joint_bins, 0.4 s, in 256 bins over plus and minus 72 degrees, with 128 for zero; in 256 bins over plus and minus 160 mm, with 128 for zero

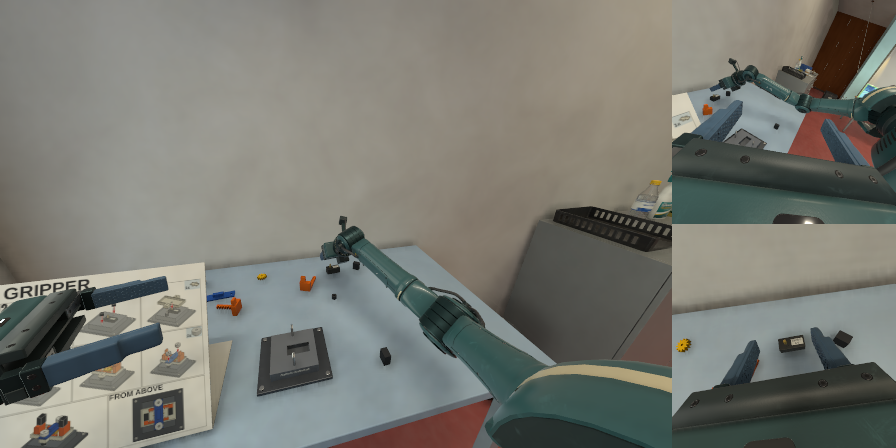R joints 55 30 -32 61 -152 57 21, 732 -371 890, 74 -12 -66, -15 -99 1, 72. L joints 37 38 -20 121 -71 57 -25, 400 49 1109, 9 -99 -7, -99 -9 12, 110. Torso joints 340. Base. Camera 111 -44 1305, 81 -44 -39, -48 -88 0

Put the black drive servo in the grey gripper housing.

130 126 126 120 128 123 128 168 128 128 128 128 128 128 128 255 128 128 128 128
